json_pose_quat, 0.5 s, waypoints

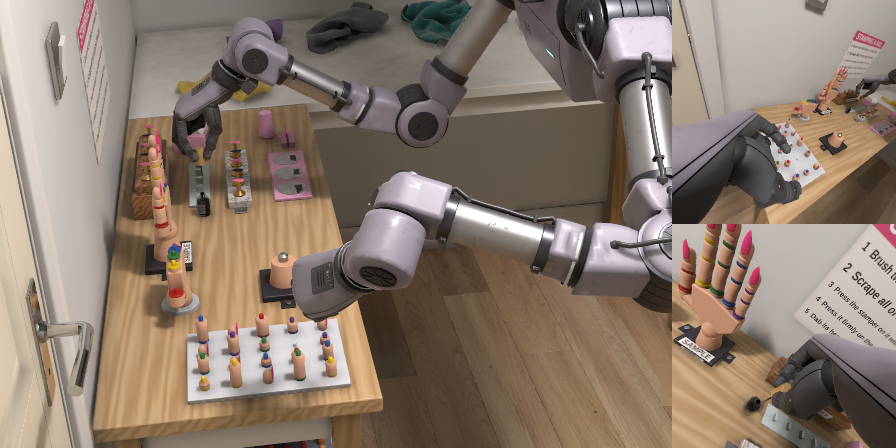R 614 -281 125, 3 -1 -100, 100 0 3, 7, tips 15 36 124, 21 57 125, 5 58 125, -12 43 56, -28 40 51. L 441 312 182, -29 -67 -69, -96 25 16, 23, tips 15 -20 125, 23 -73 125, 5 -43 74, -11 -40 66, -27 -38 59. Base. Camera 565 1565 949, -9 -88 -47, -99 13 -5
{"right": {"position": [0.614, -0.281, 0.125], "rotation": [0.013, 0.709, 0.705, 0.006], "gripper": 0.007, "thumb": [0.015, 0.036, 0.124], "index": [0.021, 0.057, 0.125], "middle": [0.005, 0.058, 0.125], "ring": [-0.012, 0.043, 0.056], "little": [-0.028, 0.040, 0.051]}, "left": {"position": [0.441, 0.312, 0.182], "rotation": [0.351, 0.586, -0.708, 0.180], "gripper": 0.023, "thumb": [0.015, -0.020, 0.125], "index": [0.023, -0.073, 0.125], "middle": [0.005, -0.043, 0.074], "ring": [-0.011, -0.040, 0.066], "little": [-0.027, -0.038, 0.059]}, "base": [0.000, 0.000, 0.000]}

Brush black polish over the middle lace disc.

{"right": {"position": [0.619, -0.278, 0.124], "rotation": [0.018, 0.709, 0.705, 0.004], "gripper": 0.000, "thumb": [0.017, 0.052, 0.119], "index": [0.021, 0.049, 0.122], "middle": [0.005, 0.049, 0.121], "little": [-0.027, 0.040, 0.051]}, "left": {"position": [0.441, 0.311, 0.182], "rotation": [0.354, 0.584, -0.708, 0.181], "gripper": 0.025, "thumb": [0.014, -0.020, 0.124], "index": [0.023, -0.074, 0.125]}}
